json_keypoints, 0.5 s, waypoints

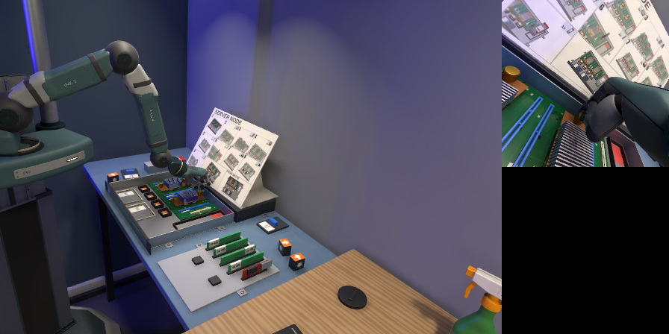R 337 513 893, 13 23 -96, 48 84 26, 0, tips 21 44 80, 17 51 126, 6 44 75. Base. Camera 1090 -452 1548, -45 80 -40, 85 52 9
{"arm": {"points": [320.6, 485.9, 1008.9, 331.7, 504.9, 890.5, 341.3, 521.7, 895.8], "thumb": [20.8, 44.4, 80.2], "index": [17.0, 51.1, 125.6], "middle": [6.1, 43.9, 74.6]}, "base": [0.0, 0.0, 0.000]}

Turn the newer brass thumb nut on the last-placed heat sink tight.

{"arm": {"points": [330.2, 469.7, 1013.7, 341.8, 488.6, 895.3, 351.9, 505.1, 900.6], "thumb": [21.4, 44.7, 80.1], "index": [16.9, 46.4, 124.3], "middle": [6.0, 43.7, 74.7]}, "base": [0.2, 0.0, -0.002]}
